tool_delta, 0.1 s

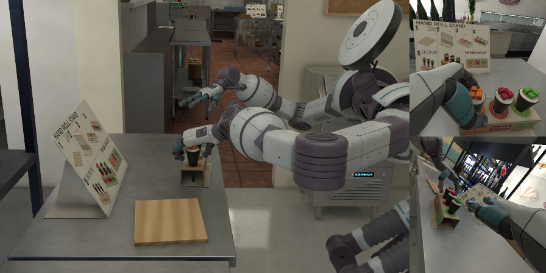R -1 522 1814, -28 91 -31, -60 -42 -69, 59, tips 89 108 107, 47 180 116, 8 194 121. L -29 551 1473, -10 80 59, 99 4 10, 63, tips 21 -16 153, 30 -100 154, 5 -100 154. Base. Camera 660, 1 31 95, 100 -2 0

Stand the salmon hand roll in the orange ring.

R500500500500500500499t500500500i500501499m500500500 L500500500500500500501t500501500i500499500m500500500
